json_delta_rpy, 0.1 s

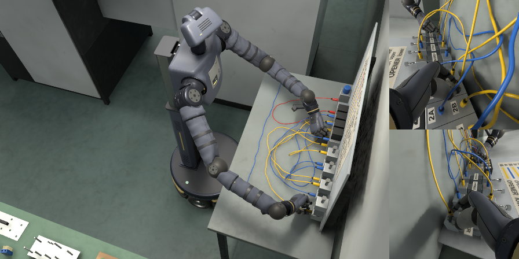R 675 -436 49, 69 1 -73, 0 100 0, 0, tips 18 37 124, 17 59 126, 7 45 63, -10 43 56, -22 42 51. L 688 -22 53, 73 -3 -69, 3 100 0, 1, tips 17 -35 124, 16 -57 126, 6 -45 63, -11 -43 56, -22 -41 51. Base. Camera 582 -1163 1689, -27 50 -82, 94 34 -11

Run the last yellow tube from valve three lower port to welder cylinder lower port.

{"right": {"position": {"x": -1.9, "y": -0.4, "z": 0.2}, "grip": 0.02, "thumb": {"thumb_x": 0.0, "thumb_y": -1.2, "thumb_z": 0.1}, "index": {"index_x": 0.5, "index_y": 1.3, "index_z": 0.2}}, "left": {"position": {"x": -1.8, "y": -0.5, "z": 1.2}, "grip": 0.03, "thumb": {"thumb_x": -0.1, "thumb_y": 1.3, "thumb_z": 0.2}}, "base": {"forward": 0.5, "left": 0.0, "turn_left": 0.1}}
